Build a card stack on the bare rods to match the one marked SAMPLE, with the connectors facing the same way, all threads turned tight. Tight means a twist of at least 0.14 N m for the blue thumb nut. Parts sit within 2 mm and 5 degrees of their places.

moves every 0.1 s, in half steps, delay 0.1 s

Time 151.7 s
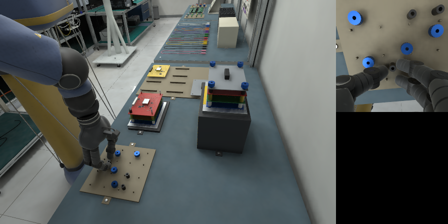C538 R434626350499600500464500407008t500484676i515514678m485515678e373465298

Rt500504500i500496500m500496500
Rt500499500i500501500m500496500
Rm500496500
Rm500496500
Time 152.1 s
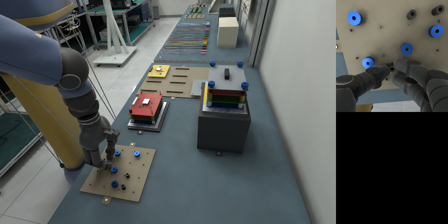C538 R434626350499600500464500407005t500484676i515513678m485510678e373465298

Rt500502500i500498500m500500499
Rt500505499i500496499m500499499
Rt500507497i500494498m500497498
Rt500505498i500495498m500498499
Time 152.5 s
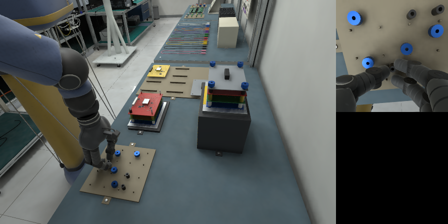C538 R434626350499600500464500407001t500486676i515512678m485508677e373465298

Ri500494498
Rm500499500
hold
hold
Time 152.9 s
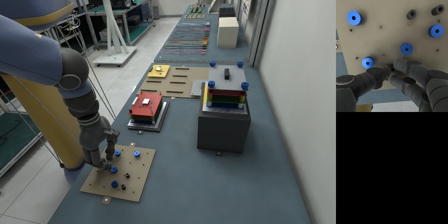C538 R434626350499600500464500407000t500487676i515512678m485506676e373465298

hold
Rt500504499
R496496501i500494498
Rm500499500
Ri500493498
